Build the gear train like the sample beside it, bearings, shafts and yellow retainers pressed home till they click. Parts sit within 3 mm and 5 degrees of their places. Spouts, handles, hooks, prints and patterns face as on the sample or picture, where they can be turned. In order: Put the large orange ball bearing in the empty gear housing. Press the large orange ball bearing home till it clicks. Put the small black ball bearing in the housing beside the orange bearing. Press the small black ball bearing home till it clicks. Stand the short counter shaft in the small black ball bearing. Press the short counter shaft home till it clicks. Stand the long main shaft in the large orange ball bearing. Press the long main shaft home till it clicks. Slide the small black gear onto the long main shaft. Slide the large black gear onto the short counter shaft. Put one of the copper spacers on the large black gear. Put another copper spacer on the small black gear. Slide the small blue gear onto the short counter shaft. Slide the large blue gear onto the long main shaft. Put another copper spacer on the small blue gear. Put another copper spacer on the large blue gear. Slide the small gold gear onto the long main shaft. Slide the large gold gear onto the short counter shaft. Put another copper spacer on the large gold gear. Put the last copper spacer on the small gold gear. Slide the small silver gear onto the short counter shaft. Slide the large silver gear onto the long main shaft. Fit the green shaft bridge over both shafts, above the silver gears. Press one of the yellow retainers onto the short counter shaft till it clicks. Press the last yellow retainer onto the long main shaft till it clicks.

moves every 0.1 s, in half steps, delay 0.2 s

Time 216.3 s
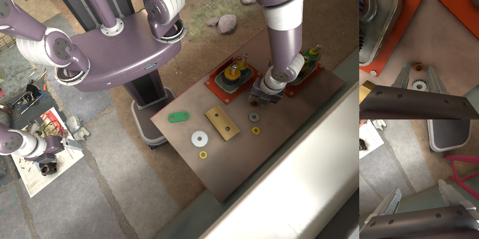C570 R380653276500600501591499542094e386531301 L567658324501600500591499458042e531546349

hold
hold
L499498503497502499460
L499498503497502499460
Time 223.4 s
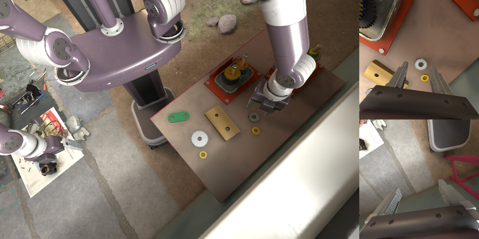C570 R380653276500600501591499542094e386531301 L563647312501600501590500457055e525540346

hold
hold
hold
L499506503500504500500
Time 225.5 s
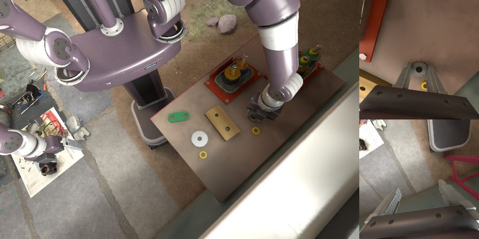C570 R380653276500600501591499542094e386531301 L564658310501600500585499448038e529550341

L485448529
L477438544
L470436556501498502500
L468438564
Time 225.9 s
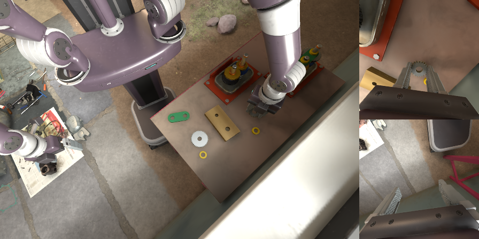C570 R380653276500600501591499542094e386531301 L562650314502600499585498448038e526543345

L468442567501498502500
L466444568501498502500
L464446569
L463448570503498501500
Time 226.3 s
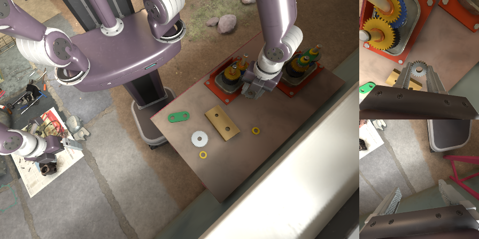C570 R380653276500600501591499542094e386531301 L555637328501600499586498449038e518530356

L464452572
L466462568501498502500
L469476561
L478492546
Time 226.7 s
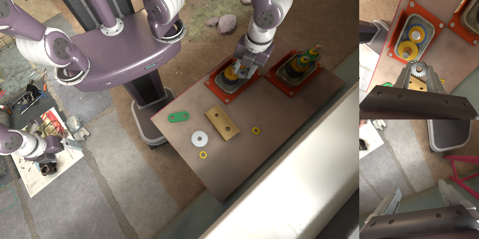C570 R380653276500600501591499542094e386531301 L547626343501600499587498450038e506521368

L488506525503498501500
L495510511
L498506504500500500500
hold
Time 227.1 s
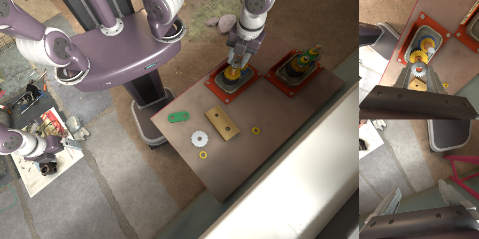C570 R380653277500600501591499542094e386531301 L543626351501600500587499451038e501518373

hold
L500504500
L502512499
L503514501
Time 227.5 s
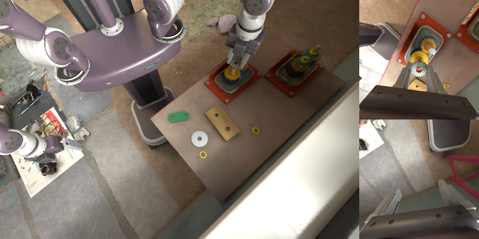C570 R380653277500600501591499542094e386531301 L543626352501600500587499451038e501518373

L501510502
L498506501
L498504501
L499504503
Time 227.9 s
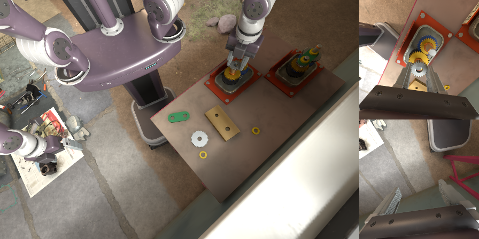C570 R380653276500600501591499542094e386531301 L543629351501600500587499451038e503519372

hold
hold
hold
L500508500
L500518500
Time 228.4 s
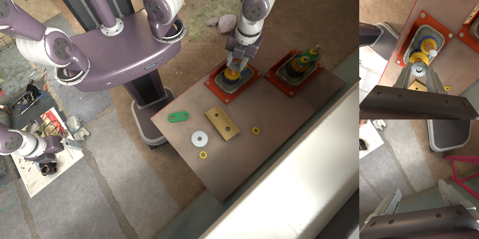C570 R380653276500600501591499542094e386531301 L543630351501600500587499451038e503519372

L501526502
L501526502
L500520500
L500512500
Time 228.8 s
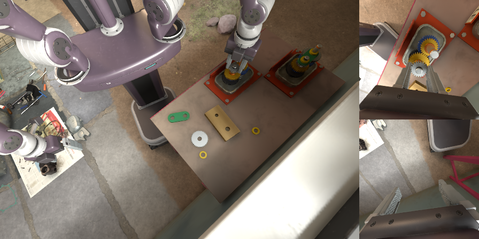C570 R380653277500600501591499542094e386531301 L543634351501600500587499451038e506521371

hold
L501500502
hold
hold
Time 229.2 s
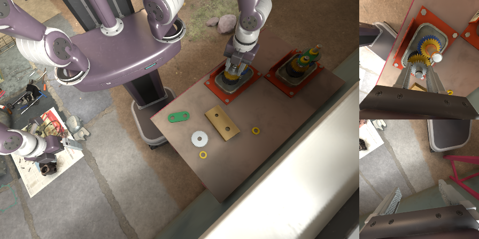C570 R380653277500600501591499542094e386531301 L543637351501600500587499451038e508523370

L501500502500500500540
L501500502500500500540
L501500502499500498540
L498498501499500498512
L498498501500500500500
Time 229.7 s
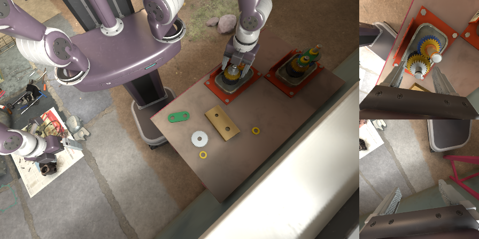C570 R380653277500600501591499542094e386531301 L543637351501600500587499451078e508523369

hold
L497496499
L494488494
L486490478
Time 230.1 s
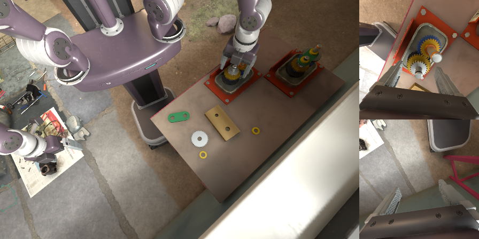C570 R380653277500600501591499542094e386531301 L543637351501600500587499451080e508523370

L472498451500502500500
L464506431500504500500
L458512422498504501500
L455514417498504501500
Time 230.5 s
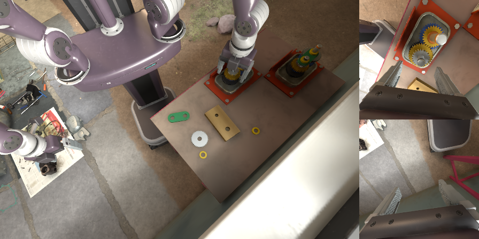C570 R380653277500600501591499542094e386531301 L539636343501600500587499450080e506522367

L455514417498504501500
L455516417498504501500
L455516417498504501500
L455516417498504501500
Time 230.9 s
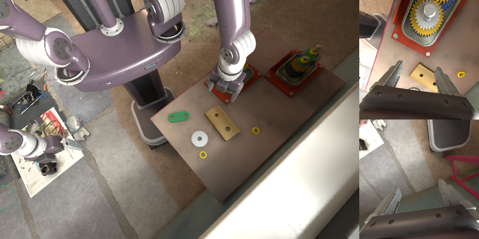C570 R380653276500600501591499542094e386531301 L529640325501600500585499448080e504525357

L454516416497504502500
L455518417497504502500
L456520419497504499500
L459520424497504499500
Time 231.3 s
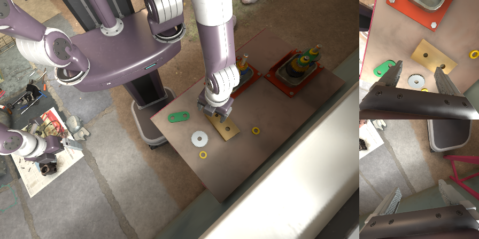C570 R380653276500600501591499542094e386531301 L519643306501600500584499445080e501530345

L465520437497504502500
L475518454
L484514472498502501500
L492510488
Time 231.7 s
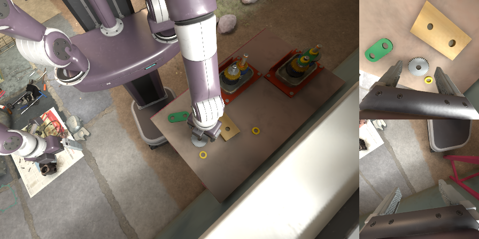C570 R380653276500600501591499542094e386531301 L510648291501600500582499443080e497536334

L498504497
hold
hold
hold
L501510502498504501500
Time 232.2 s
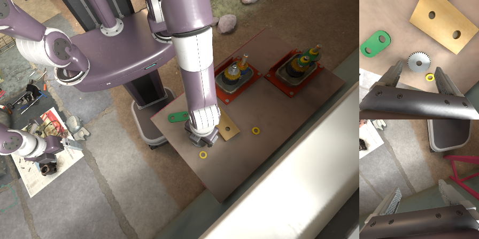C570 R380653276500600501591499542094e386531301 L509650288501600499582499443080e496539331

L501524502498508501500
L501530502499506498500
L501532504499504498500
L499524503
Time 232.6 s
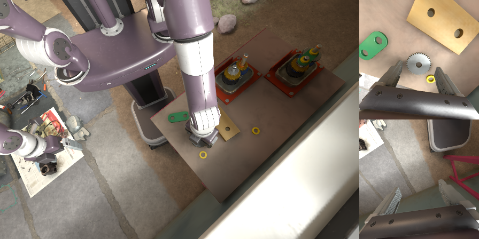C570 R380653276500600501591499542094e386531301 L509654288500600499580499440080e497541330

L499514503
hold
hold
L501498502
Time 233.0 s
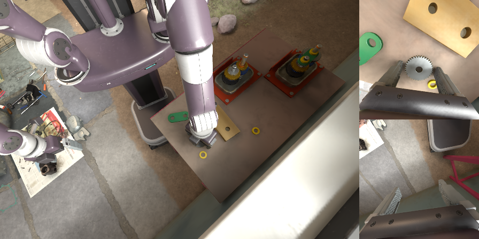C570 R380653276500600501591499542094e386531301 L509659288501600499579499439080e497544328

hold
L501498502500500500460
L501498502500500500460
L499498503500500500460
L499498503500500500490
L502496503500500500490
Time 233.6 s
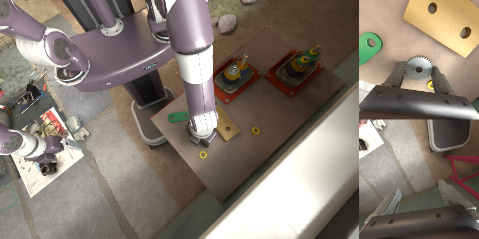C570 R380653276500600501591499542094e386531301 L509658288501600499579499439063e497545327

L504488507500500500490
L508476516
L521464539
L535454561
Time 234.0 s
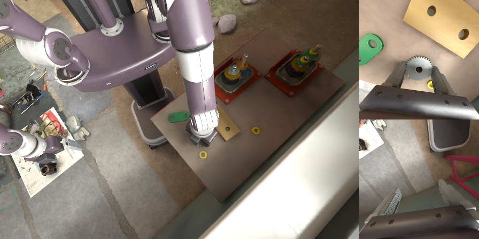C570 R380653276500600501591499542094e386531301 L509657289501600499579499439064e497544328

L544450574
L548448581
L551450584503502501500
L550450587
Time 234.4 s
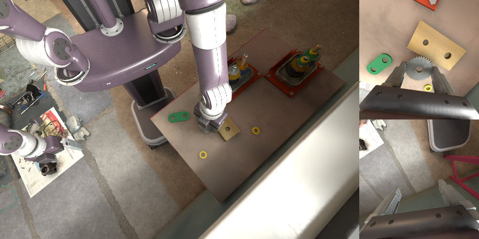C570 R380653276500600501591499542094e386531301 L517647302501600498579498439064e500535338

L551450584502502499500
L549450585
L549450585
L551450584
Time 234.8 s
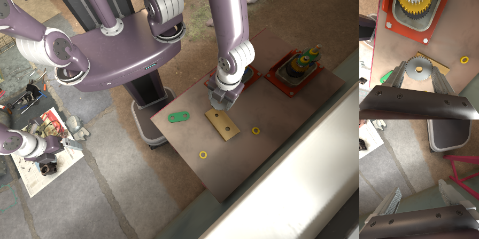C570 R380653276500600501591499542094e386531301 L529637320500600498578499438064e503526353

L552452586
L552454586502502499500
L552456586
L551460584
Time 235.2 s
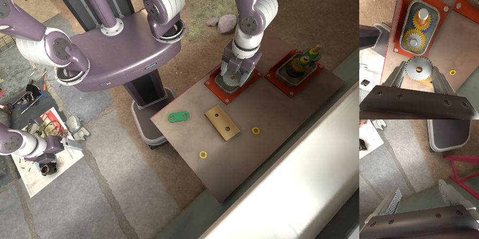C570 R380653276500600501591499542094e386531301 L540626339500600498578499438064e502519367

L546474577
L539490563
L525502541
L512510521
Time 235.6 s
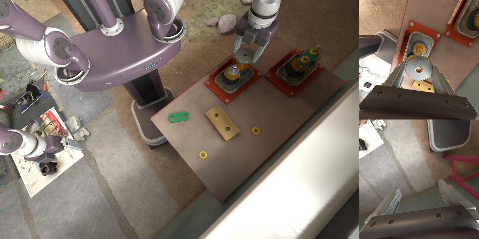C570 R380653277500600501591499542094e386531301 L550620356500600498578499437064e501517375

L504508509
hold
hold
L500506500500502500500
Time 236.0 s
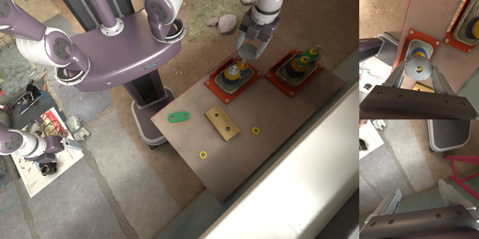C570 R380653277500600501591499542094e386531301 L553622360501600499578499437064e504518376

L500514500
L500514500
L500510500
L498506501
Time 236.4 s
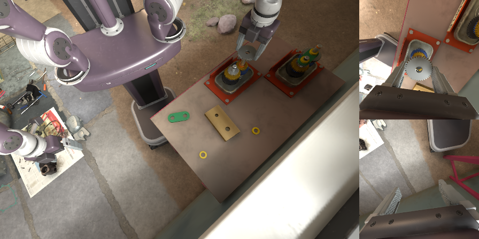C570 R380653277500600501591499542094e386531301 L553624360501600500577499436064e505518376

L498504501
hold
L501500502
hold
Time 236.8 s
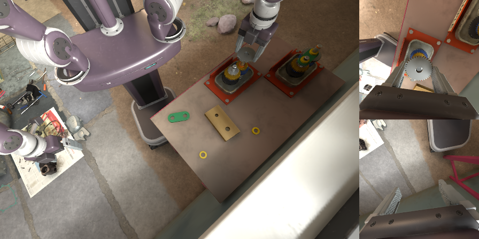C570 R380653277500600501591499542094e386531301 L553626360501600500577499436064e507519376

hold
L500506500
L498518501
L500530500
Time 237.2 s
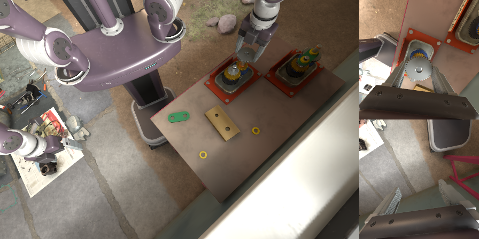C570 R380653277500600501591499542094e386531301 L553626360501600499577499436064e507519375

L500536500
L501534502
L501528502
L500518500
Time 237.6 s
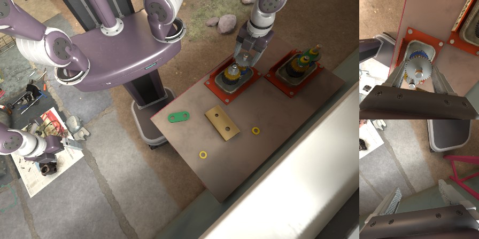C570 R380653277500600501591499542094e386531301 L553633360500600500577499436064e511522374

L500510500
L500504500
hold
hold
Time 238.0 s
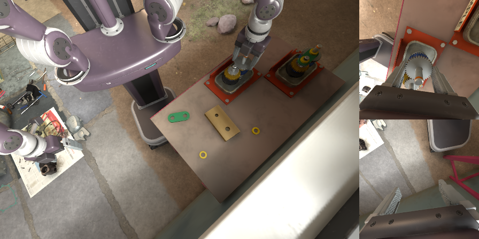C570 R380653277500600501591499542094e386531301 L553637360500600500577499436064e514524373

L500500500500500500513
hold
hold
hold
L497492502
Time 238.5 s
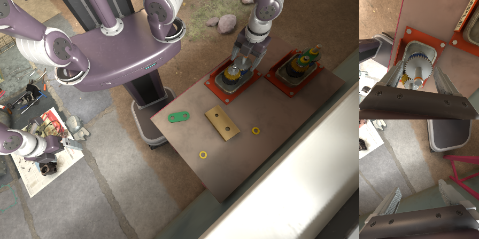C570 R380653277500600501591499542094e386531301 L553638360501600500577499436077e514524373

L496482501
L481478489500504500500
L459482470500512500500
L439490454498518501500
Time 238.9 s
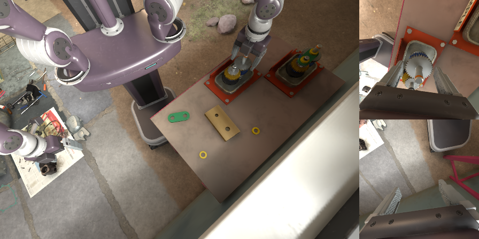C570 R380653277500600501591499542094e386531301 L553636360500600500577499436077e513523373

L427500448498522501500
L423510445498524501500
L420516445498524501500
L422518444498524501500
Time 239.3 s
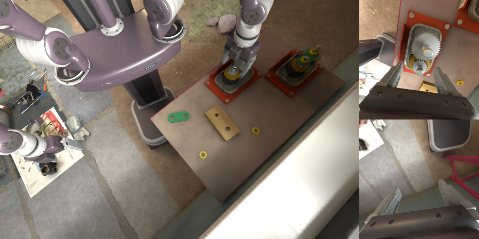C570 R380653277500600501591499542094e386531301 L541634350501600499569499427077e505521371

L423518445499524503500
L421520446499526503500
L423520445498526501500
L423520445498524501500
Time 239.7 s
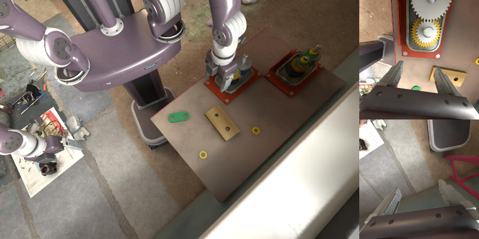C570 R380653277500600501591499542094e386531301 L524638338501600500554500416077e499521364

L423520445497524502500
L423522445498524504500
L425522444499524503500
L431524450498522501500
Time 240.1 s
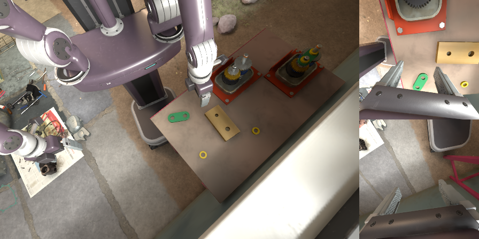C570 R380653276500600501591499542094e386531301 L507642326501600500537499407077e493524355

L441522458497520502500
L457520471498516504500
L475518483499510503500
L487512492
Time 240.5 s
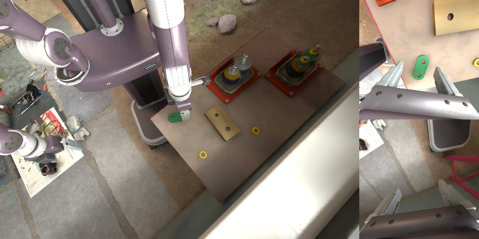C570 R380653276500600501591499542094e386531301 L492647314501600499521499402077e487528346

L496504498498502501500
hold
hold
L499510503500500500479
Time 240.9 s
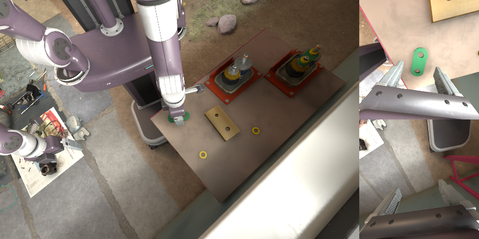C570 R380653276500600501591499542094e386531301 L488650312500600499517499401077e485531342

L499524503
L501530502
L501530502
L499524503
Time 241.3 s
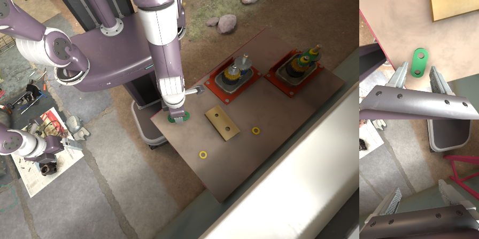C570 R380653276500600501591499542094e386531301 L488653312500600500516500401056e485533340

L499514503
L501504502497498499500
hold
hold
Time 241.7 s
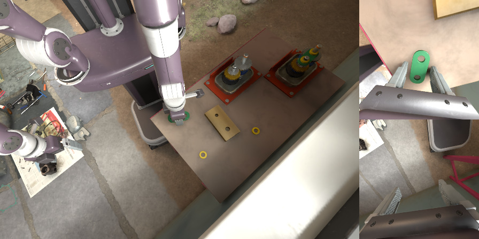C570 R380653276500600501591499542094e386531301 L488659312500600500516500401056e485536337

L499498503500500500460
L499500503500500500460
L501500502500502500462
hold
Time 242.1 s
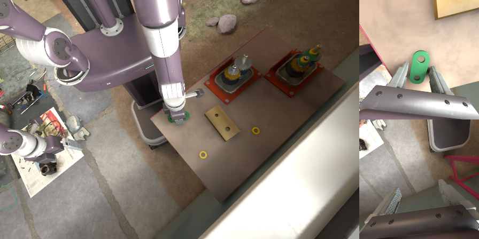C570 R380653276500600501591499542094e386531301 L488659312500600499517499402038e485536337

L502498503
L504490507
L511478509500498500500
L529466522500492500500
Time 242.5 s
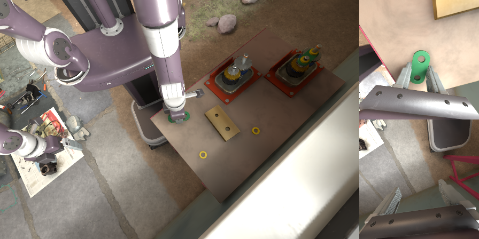C570 R380653276500600501591499542094e386531301 L488659312500600499516499401038e485536337

L548456536500488500500
L560452547500484500500
L566450552502482499500
L569450553502482499500
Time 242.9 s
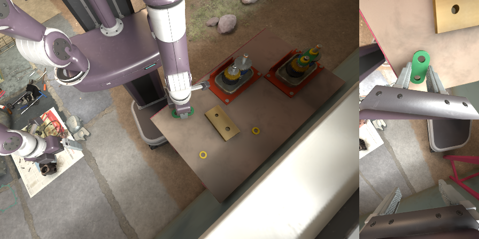C570 R380653276500600501591499542094e386531301 L494652316500600498521498402038e489531344

L569450553502482499500
L569452553502482499500
L570452552502482499500
L570452552502480499500
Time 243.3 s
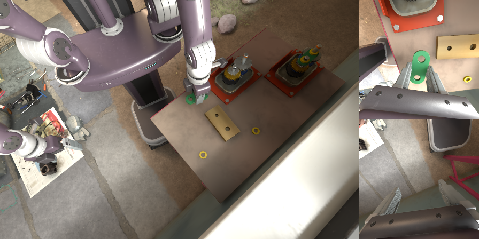C570 R380653276500600501591499542094e386531301 L509641327499600498535498406038e494523358

L570452552503480498500
L570452552503482498500
L571454554502482499500
L573458552502482499500
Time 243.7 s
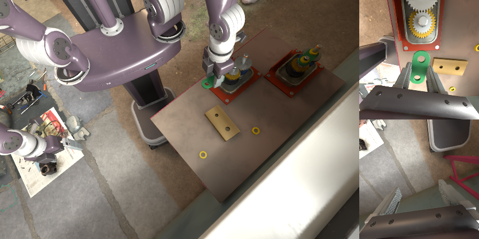C570 R380653277500600501591499542094e386531301 L524630338500600498548499412038e495518369

L573462552502482499500
L564476549502484499500
L554488541503486498500
L534502526503490498500
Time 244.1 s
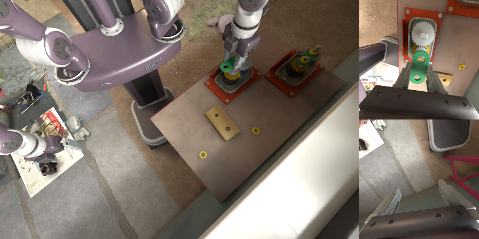C570 R380653277500600501591499542094e386531301 L540621350500600498559499419038e497516375

L518512512
hold
L501502502
hold
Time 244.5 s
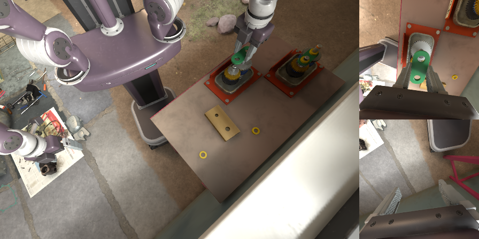C570 R380653277500600501591499542094e386531301 L548621356500600500565499424038e501517376

hold
L498506501498498501500
L497514499
L500514500
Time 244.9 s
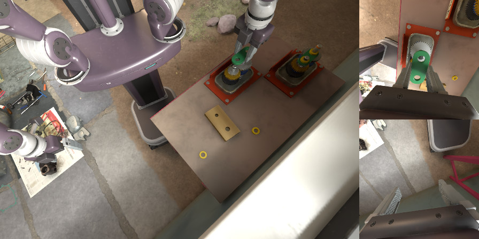C570 R380653277500600501591499542094e386531301 L548622356501600500565499424038e501517375

L500510500
L499506503
L499504503
hold
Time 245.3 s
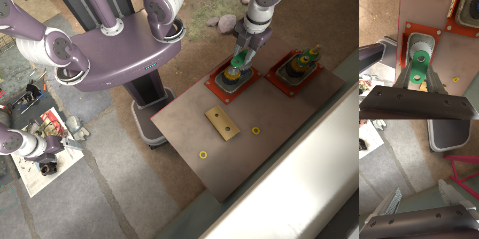C570 R380653277500600501591499542094e386531301 L548625356500600499566499424038e503518375

L500500500
hold
hold
L498508501
L498516501
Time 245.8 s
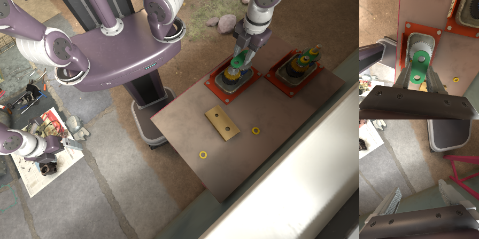C570 R380653277500600501591499542094e386531301 L548625355500600499566499424038e504518374

L499516503
L501512502
L500508500
L498506501
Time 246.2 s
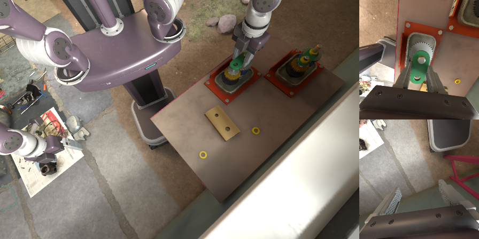C570 R380653277500600501591499542094e386531301 L548629356500600499565499424038e506519374

hold
hold
hold
L501506502
L500514500
